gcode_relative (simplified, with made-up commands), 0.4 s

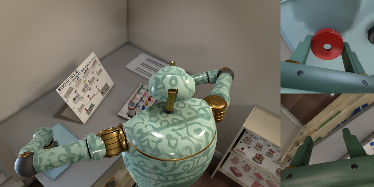R 365 -225 105, 1 0 -100, -6 100 0, 58. L 314 527 50, 0 1 -100, 100 -1 0, 56. Base. Camera -416 314 1215, 63 -26 -73, -37 -93 2

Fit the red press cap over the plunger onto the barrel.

T2 G91 G1 X15.3 Y-74.1 Z81.4 A0.0 B0.1 C-0.5 S47.5
